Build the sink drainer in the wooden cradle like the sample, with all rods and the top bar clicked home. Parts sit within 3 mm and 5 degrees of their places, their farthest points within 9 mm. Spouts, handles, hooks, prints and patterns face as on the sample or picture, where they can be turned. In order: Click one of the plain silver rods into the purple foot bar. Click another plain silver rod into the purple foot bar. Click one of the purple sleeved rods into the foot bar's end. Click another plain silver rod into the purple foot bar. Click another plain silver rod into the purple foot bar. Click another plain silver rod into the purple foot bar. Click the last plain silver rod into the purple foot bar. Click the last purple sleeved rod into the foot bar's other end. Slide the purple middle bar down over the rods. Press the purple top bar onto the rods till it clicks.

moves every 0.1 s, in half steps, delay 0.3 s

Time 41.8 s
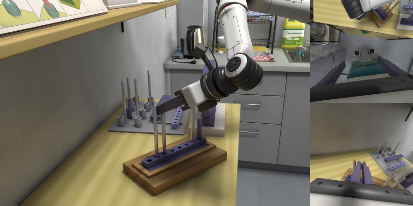C520 R499579445433551555563500577008e554509473 L592546408500600500496500600128e571487337

R500476500
R499452503
R498438513499498498500
R496440531498498496518
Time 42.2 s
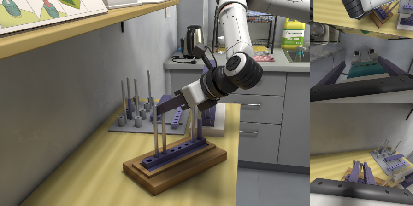C520 R499579445434551554563500577016e554509473 L592546408500600500496500600128e571487337

R488466563495496494500
R484496590494494492500
R482512604493494490500
R484514603493494490500
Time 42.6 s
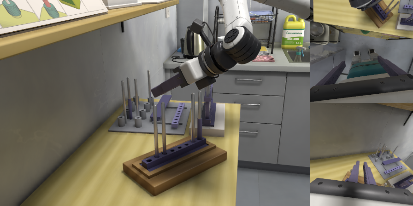C520 R499567449434553553562500578016e556501479 L592546408500600500496500600128e571487337

R487516601493496490500
R488514603494496492500
R489512605495496491500
R492510606495498491500
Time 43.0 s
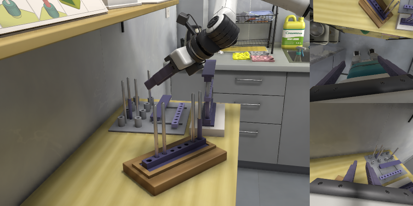C520 R495569472435561546558500581034e561499503 L592546408500600500496500600128e571487337

R492508606494500492500
R493508603494498492500
R488510603495498491500e552538565
R485510600496500493500e546536553
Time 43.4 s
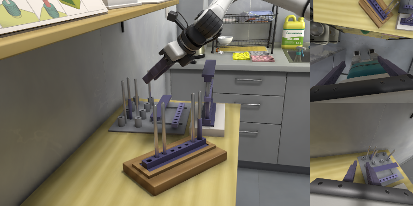C520 R493571495439567542556500583034e572501523 L592546408500600500496500600128e571487337

R477514586497500495500
R469512566498500496500
R469512545499500498500
R474508527
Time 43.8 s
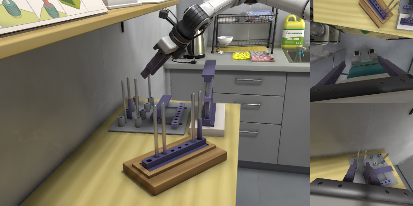C520 R490574517442572539556500583034e583508538 L592546408500600500496500600128e571487337

R486504512
hold
R500500500
hold
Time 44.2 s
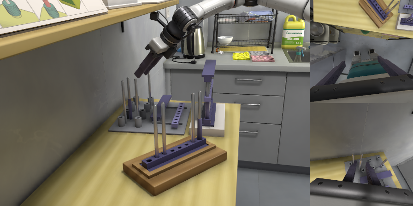C520 R484576525443573538555500583034e584510539 L592546408500600500496500600128e571487337

R498504501500500500490
R491516505
R484532508
R475546513
R472548515
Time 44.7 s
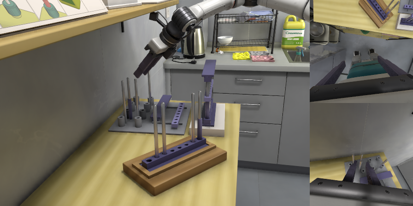C520 R483576526443573538555500583034e584510539 L592546408500600500496500600128e571487337

R478538514
R484524508
R493512504
hold
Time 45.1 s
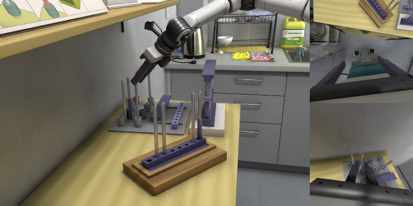C520 R479585528443573538555500583024e580513537 L592546408500600500496500600128e571487337

hold
R500500500500500500476
hold
hold
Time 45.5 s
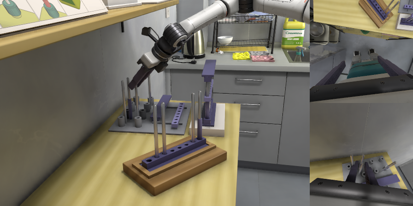C520 R477588529443573538555500583024e579515536 L592546408500600500496500600128e571487337

hold
hold
hold
R500498500
R500484500
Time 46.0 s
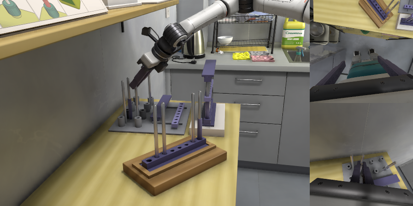C520 R477588529443573538555500583008e579515536 L592546408500600500496500600128e571487337

R500466500
R501448497
R504436491e509470500
R513438464500502500500
R520450435
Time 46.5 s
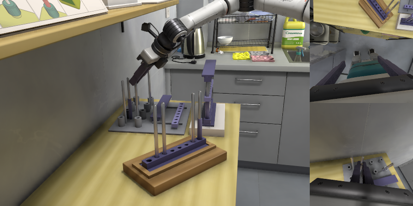C520 R477583529443573538555500583008e579514536 L592546408500600500496500600128e571487337

R525470417500504500500
R528486411
R531496407500504500500
R532498409
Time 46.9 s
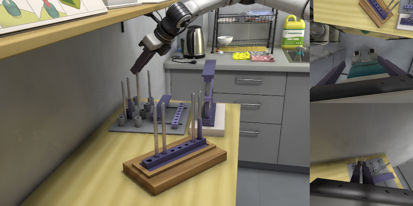C520 R480571520443573538556500583008e580508535 L592546408500600500496500600128e571487337

R532498409499504498500e467482454
R531498407499504498500e466478448
R531498407500504500500
R531498407
